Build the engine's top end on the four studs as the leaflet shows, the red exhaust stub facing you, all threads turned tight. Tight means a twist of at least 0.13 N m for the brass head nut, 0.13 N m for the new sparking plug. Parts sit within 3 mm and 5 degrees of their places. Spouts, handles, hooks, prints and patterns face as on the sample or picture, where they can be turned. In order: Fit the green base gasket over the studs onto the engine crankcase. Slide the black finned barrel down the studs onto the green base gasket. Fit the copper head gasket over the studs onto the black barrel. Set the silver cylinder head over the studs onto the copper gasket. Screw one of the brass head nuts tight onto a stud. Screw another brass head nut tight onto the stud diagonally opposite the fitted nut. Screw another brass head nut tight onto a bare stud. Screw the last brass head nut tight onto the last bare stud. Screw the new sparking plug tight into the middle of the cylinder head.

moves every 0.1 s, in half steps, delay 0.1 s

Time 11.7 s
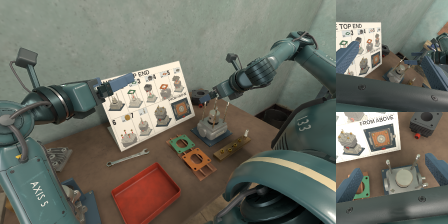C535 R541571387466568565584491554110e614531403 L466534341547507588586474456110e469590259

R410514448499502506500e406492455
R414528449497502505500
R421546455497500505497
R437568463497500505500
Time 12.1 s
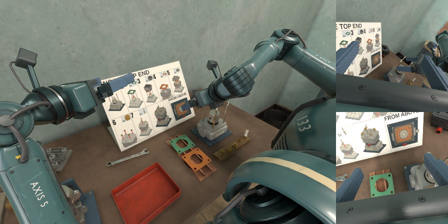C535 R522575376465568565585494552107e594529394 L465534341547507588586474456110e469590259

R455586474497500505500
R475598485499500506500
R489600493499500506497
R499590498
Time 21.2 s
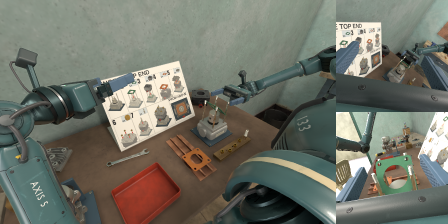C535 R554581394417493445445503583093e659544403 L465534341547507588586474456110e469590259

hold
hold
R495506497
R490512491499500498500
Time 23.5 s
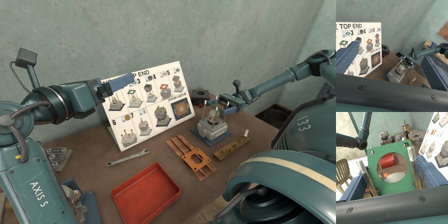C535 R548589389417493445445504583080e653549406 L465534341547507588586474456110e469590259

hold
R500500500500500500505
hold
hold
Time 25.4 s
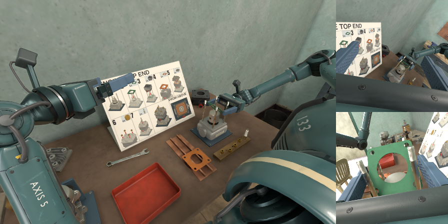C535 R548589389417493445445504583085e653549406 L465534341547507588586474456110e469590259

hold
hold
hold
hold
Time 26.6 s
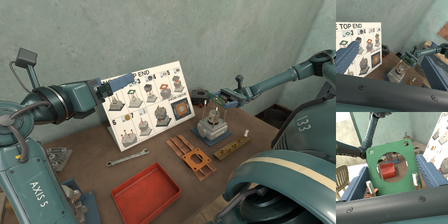C535 R548577389417484446445499584081e657546405 L465534341547507588586474456110e469590259

R498456500502514492500
R498474501504526485500
R500490502508538477500
R499498504509544473500
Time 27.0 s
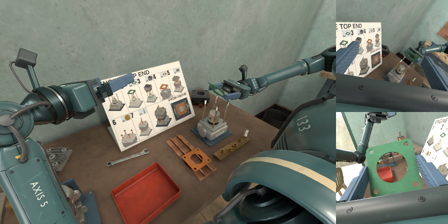C535 R548569389410492457457501590081e666542400 L465534341547507588586474456110e469590259

R500502502508542477500
R500504502505536481500
R501506504505530481500
R501510502506524469500
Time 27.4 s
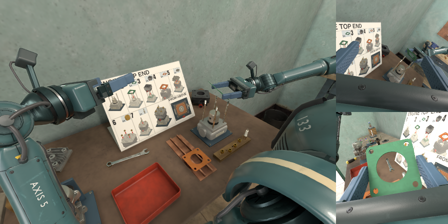C535 R547569390402508485485501599081e675547396 L465534341547507588586474456110e469590259

R502516500507520456500e502500500
R502518500507512448500e483474508
R504522501504502443500
R502520500504488452500e463458515
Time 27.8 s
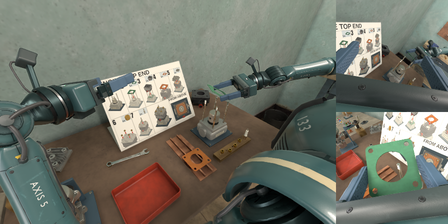C535 R548572390408539498496498600081e672542397 L465534341547507588586474456110e469590259

R500520498506472462500e464488518
R500518498505458472500
R501514496505450479500
R501512496504450485500
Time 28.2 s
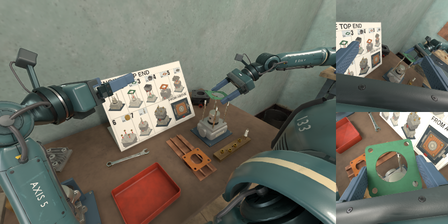C535 R548576390422561485479497598081e666541400 L465534341547507588586474456110e469590259

R503510497503456488500
R502508499502466492500
R502506500503478495500
R500504500501488496500
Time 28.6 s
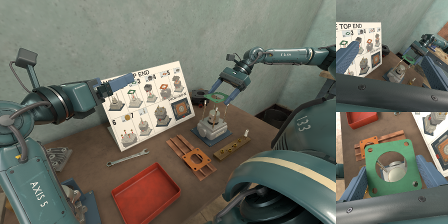C535 R549578390437568463448498585081e657543404 L465534341547507588586474456110e469590259

hold
R500500500500500500500
hold
hold
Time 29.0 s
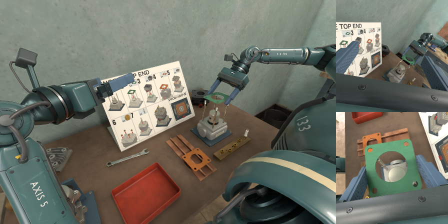C535 R549578390439569461445499583081e657543404 L465534341547507588586474456110e469590259

hold
R500502500504500501500
R500506502508500502500
R501512502512500503500
R501514502514500503500
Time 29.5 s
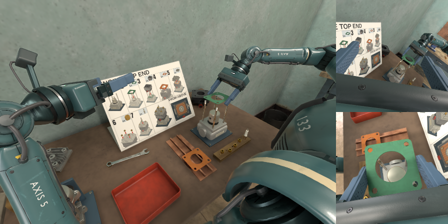C535 R549579390439570464445495583081e657543404 L465534341547507588586474456110e469590259

R501514502512500503500
R500512502507500504500
R500510502
R500508500502500500500
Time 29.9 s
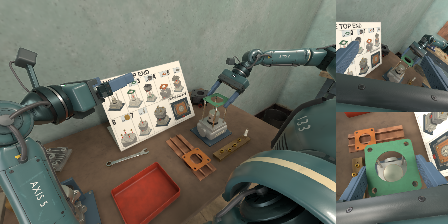C535 R549581390437571469445488583081e658544404 L465534341547507588586474456110e469590259

R500508500
R500508500
R500506500
R500504500
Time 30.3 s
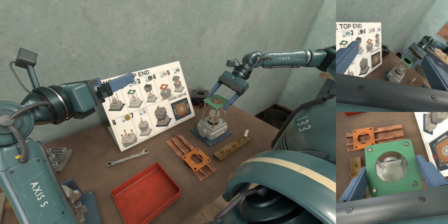C535 R549583390437571469445487583081e659544404 L465534341547507588586474456110e469590259

hold
hold
hold
R500508500
R500518500
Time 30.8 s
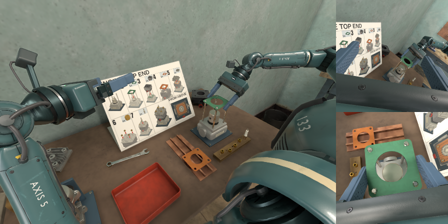C535 R549584390437571469445487583081e658545404 L465534341547507588586474456110e469590259

R500526500e502502500
R500530500
R500530498500500502500
R500532500
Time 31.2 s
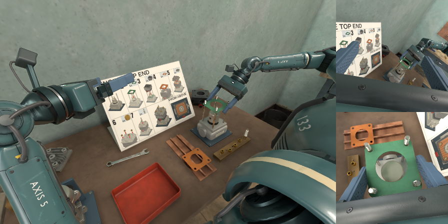C535 R549589390437571469445487583081e658546404 L465534341547507588586474456110e469590259

R501530502
R500530500498500500500
R500532500
R500532500
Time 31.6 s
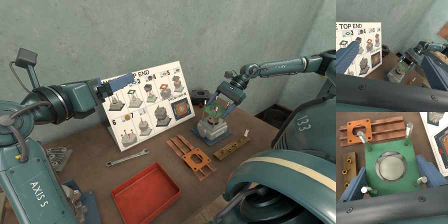C535 R549596390436570468445488583081e658549405 L465534341547507588586474456110e469590259

R500530500500500502500
R500530500
R500530500
R500528500
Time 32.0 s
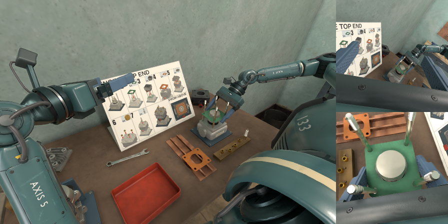C535 R549602391436570468445488583081e658552405 L465534341547507588586474456110e469590259

R500522500
R500514500500500500509
R500508500
hold
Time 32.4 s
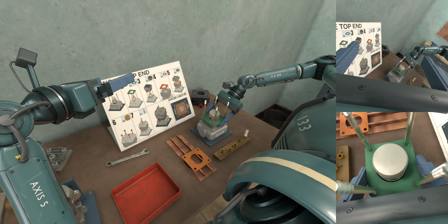C535 R548605391435569468446487583088e658553405 L465534341547507588586474456110e469590259

hold
hold
hold
hold
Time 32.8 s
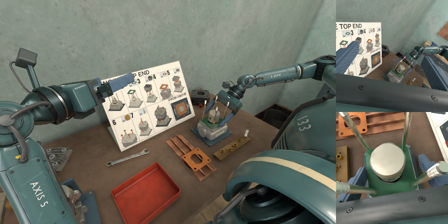C535 R548605391435569468446487583089e658553405 L465534341547507588586474456110e469590259

R503510495500498498521
hold
hold
hold
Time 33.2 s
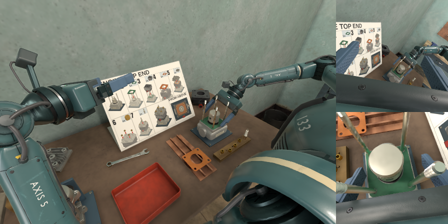C535 R549606391436570467445488583108e657554405 L465534341547507588586474456110e469590259

hold
hold
R500494500
R500484500
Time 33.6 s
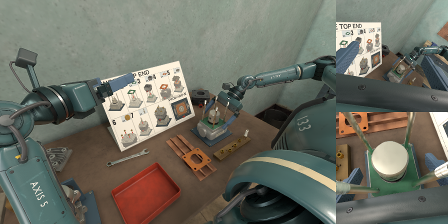C535 R549606390436570468445488583110e657554405 L465534341547507588586474456110e469590259

R500466502500502500500
R500446502e505472497
R500424502500506500500e505462495
R498406501499512498500e506452493
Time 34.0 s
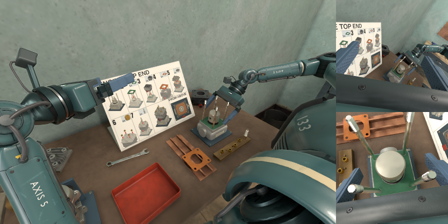C535 R549595391435570469447488584110e659548404 L465534341547507588586474456110e469590259

R497394505499516496500
R498390508499518496500
R498398524499520498500
R497416553497522497500
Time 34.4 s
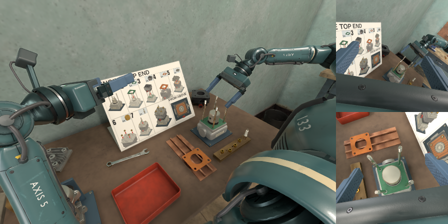C535 R548576392434571476456489589110e660541403 L465534341547507588586474456110e469590259

R496450580497524495500
R494492596497524495500
R496528602497526495500e486500505
R496548602497526495500e483510508
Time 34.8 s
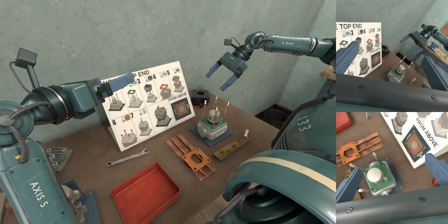C535 R547569412433573487474493596110e657537403 L465534341547507588586474456110e469590259

R497552600499526496500e481514510
R497554600497524495500e477518511
R497554600497524497500e472518511
R497554598497524497500e468520512
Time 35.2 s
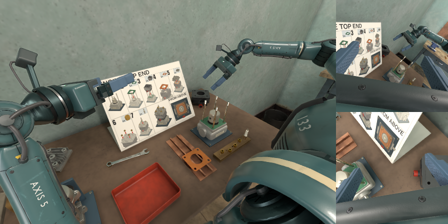C535 R547580433434575497492497600110e652540405 L465534341547507588586474456110e469590259

R497552598499522498500e462520513
R495552598499520498500
R496550588499518498500
R498544574499514498500
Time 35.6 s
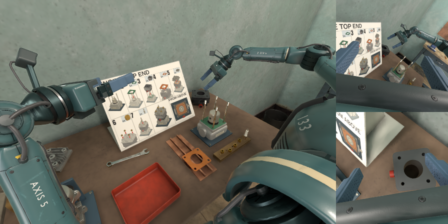C535 R546591453435576505506499600110e643545408 L465534341547507588586474456110e469590259

R499534551500508500500
R498528524
R499518506
R500508500
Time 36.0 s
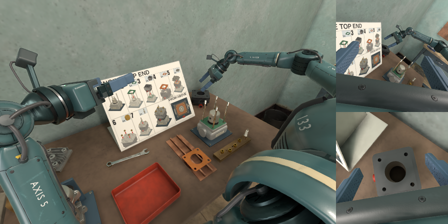C535 R545597460436576507510499600110e639549409 L465534341547507588586474456110e469590259

hold
hold
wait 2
R498508500
R499518498
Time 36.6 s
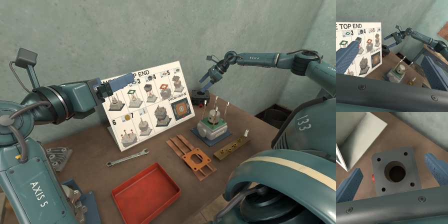C535 R546597460436576507510499600110e639549409 L465534341547507588586474456110e469590259

R499532498
R500540500
R500540500
R500534500
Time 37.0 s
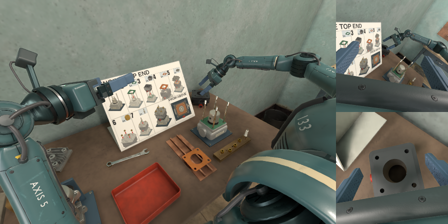C535 R545604460436576507510499600110e638553409 L465534341547507588586474456110e469590259

R500530500
R500528500
R500524500
R500520500
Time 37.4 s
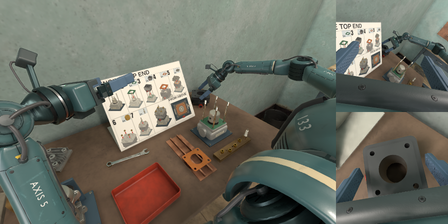C535 R545611459436576507510499600110e638556409 L465534341547507588586474456110e469590259

hold
R500504500
hold
R500500500500500500476
hold
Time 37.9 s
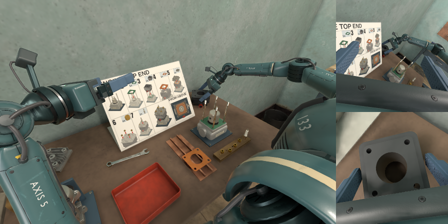C535 R545613460436576507510499600110e637557409 L465534341547507588586474456110e469590259

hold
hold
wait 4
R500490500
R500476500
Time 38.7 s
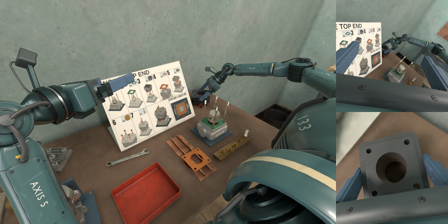C535 R545613460436576507510499600098e637557409 L465534341547507588586474456110e469590259

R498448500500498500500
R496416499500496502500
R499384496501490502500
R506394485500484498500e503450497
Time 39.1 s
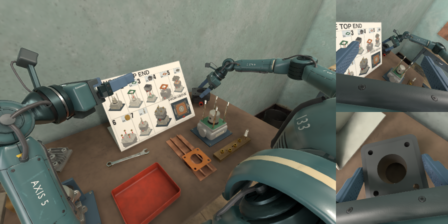C535 R545603460435576506508499600099e638553409 L465534342547507588586474456110e469590259

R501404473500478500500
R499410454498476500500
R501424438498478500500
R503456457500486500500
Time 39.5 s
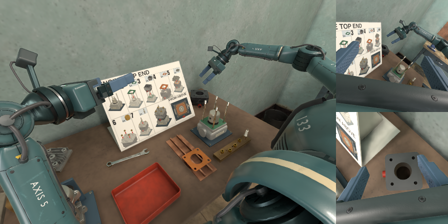C535 R545580452436576496492499600086e640542408 L465534341547507588586474456110e469590259

hold
hold
R499506504500502500524
R498514508500504500500
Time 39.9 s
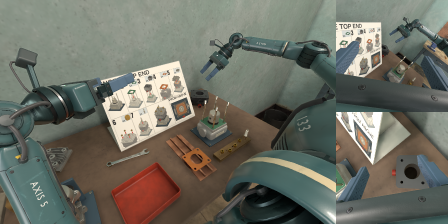C535 R546577448436576493488499599087e641542407 L465534341547507588586474456110e469590259

R497530518500508500500
R495544528500514500500
R495556536500520500500
R494564540500524500500
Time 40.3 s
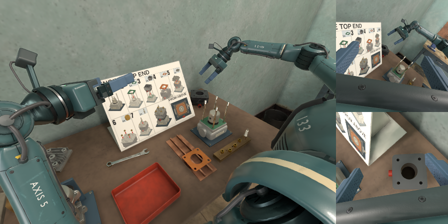C535 R545583453436576498496499600110e639545408 L465534341547507588586474456110e469590259

R494560538500520500500
R495552528500514500500
R498536514
R499522504
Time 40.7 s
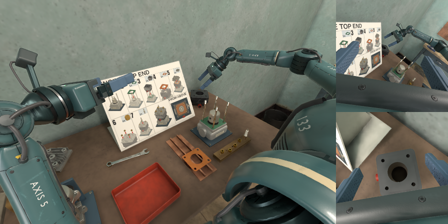C535 R544595460436576506508499600110e637550409 L465534341547507588586474456110e469590259

R500510500
hold
R500500500
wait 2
R500508500
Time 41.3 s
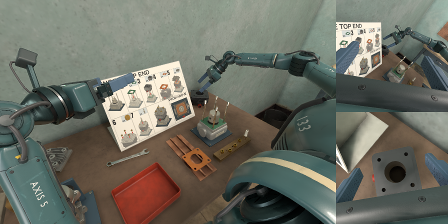C535 R544597460436576506508499600110e637550409 L465534341547507588586474456110e469590259

R500518500
R500532500498502500500
R500540500
R500540500
